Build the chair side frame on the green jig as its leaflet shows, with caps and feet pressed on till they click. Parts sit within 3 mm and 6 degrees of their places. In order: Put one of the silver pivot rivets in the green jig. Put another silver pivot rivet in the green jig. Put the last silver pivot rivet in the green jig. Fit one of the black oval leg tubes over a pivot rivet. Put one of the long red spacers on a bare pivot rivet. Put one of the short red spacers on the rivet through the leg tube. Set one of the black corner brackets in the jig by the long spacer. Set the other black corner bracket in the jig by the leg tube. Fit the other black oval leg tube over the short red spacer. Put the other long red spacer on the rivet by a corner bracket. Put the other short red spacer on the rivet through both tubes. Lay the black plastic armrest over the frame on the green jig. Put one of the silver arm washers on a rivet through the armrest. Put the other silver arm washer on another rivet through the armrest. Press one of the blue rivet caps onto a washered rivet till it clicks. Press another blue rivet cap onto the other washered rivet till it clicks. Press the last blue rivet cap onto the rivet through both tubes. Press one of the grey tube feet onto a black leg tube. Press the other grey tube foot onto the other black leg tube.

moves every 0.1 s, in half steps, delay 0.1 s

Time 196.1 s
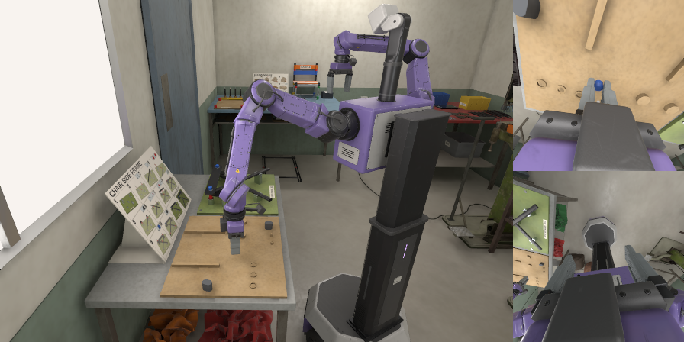C525 R597564615500600500589500546094e681520618 L483666458499600499484500599016e503546512

L500478652e529452597
L498476652e533458600
L498476652
L498476652
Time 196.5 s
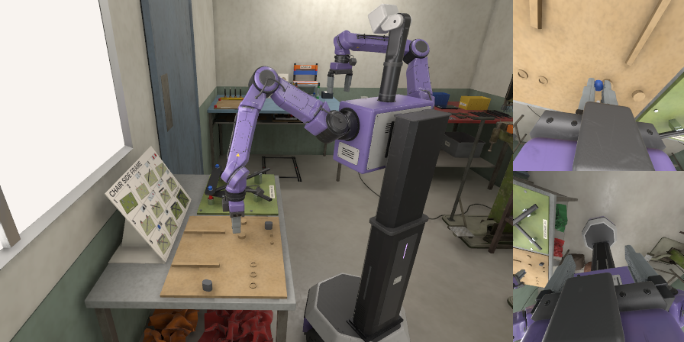C525 R597564614500600500589500546094e681520618 L482662482500600500484500599016e508539527

L500478652
L500478650
L500478650e559482596
L498478650e563488596
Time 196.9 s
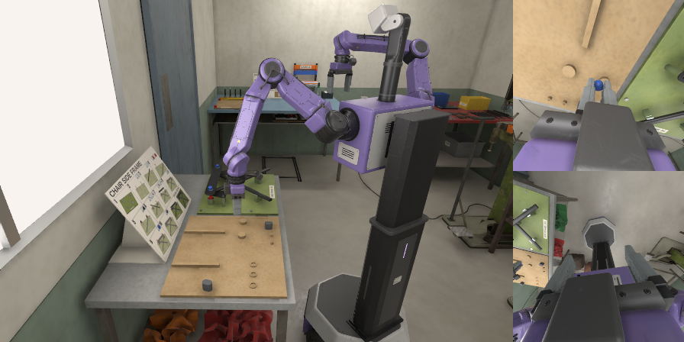C525 R597564614500600500589500546094e681520618 L482658506500600499484500599016e516534542

L498478652e567494595
L498478652e570496587
L498476652e571500580
L498476652e571504572
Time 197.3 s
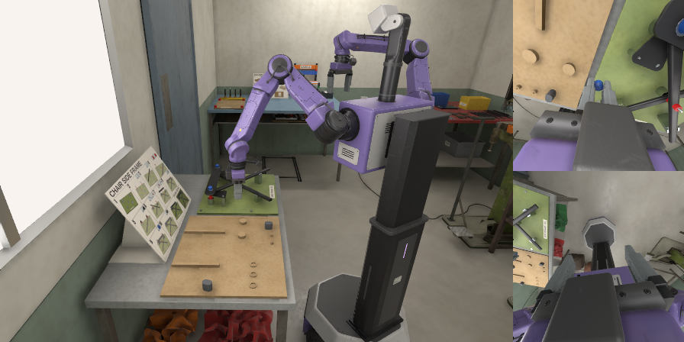C525 R597564615500600500589500546094e681520618 L482655529500600499484501599016e527533557

L498476650e569508567
L500480648e563512559
L499480642e556514550
L500486623e546516540
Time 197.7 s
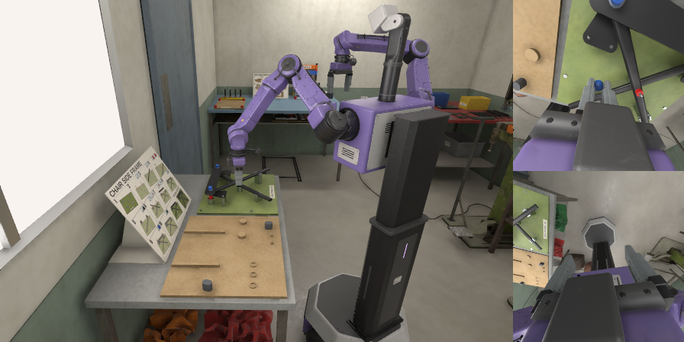C525 R597564615500600500589500546094e681520618 L481651553500600499484500599016e538535568

L499490601e535516531
L499496575
L500500553
L499502533
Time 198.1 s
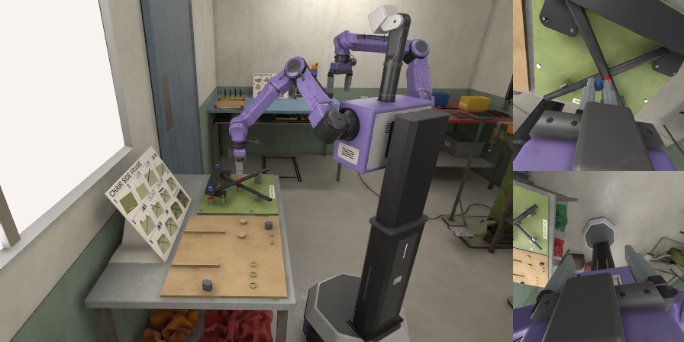C525 R597564615500600500589500546094e681520618 L481650569500600500484500599016e543537572

L500504516
hold
hold
hold
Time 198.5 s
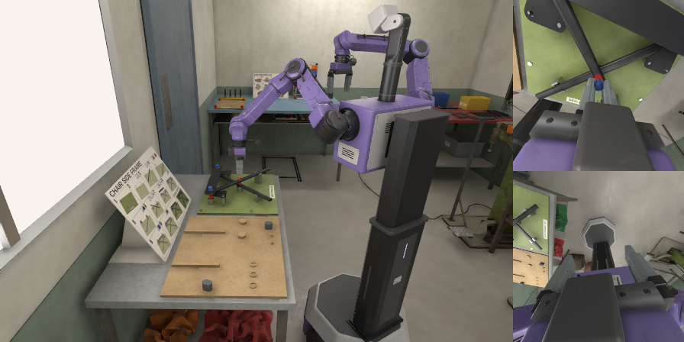C525 R597564614500600500589500546094e681520618 L481650572500600500484500599016e543538573

L500500500
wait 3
L502506500
L502514500
L502520500
L502522500
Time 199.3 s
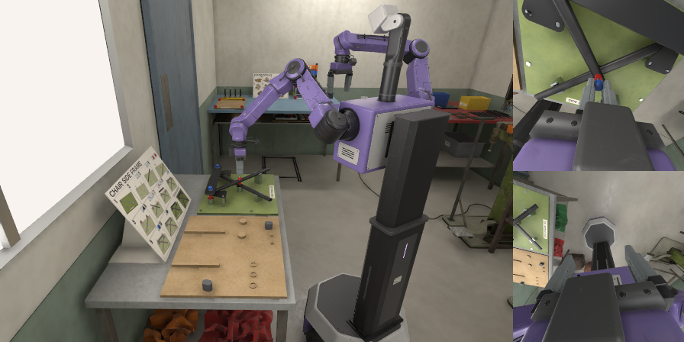C525 R597564614500600500589500546094e681520618 L482652572500600500484500599016e542539573

L500520500
L500520500
L500520500
L500520500
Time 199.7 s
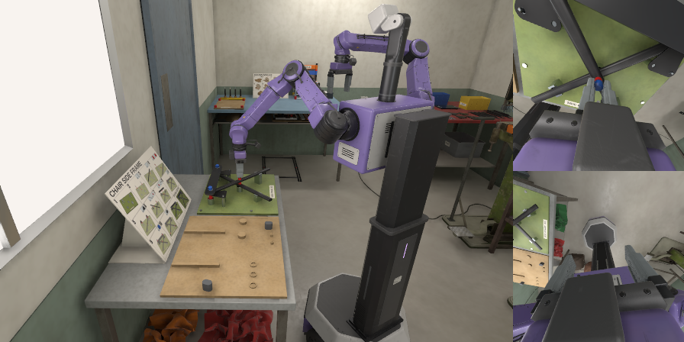C525 R597564614500600500589500546094e681520618 L482655572500600500484500599016e541540573

L500520500
L502524500
hold
L500524500
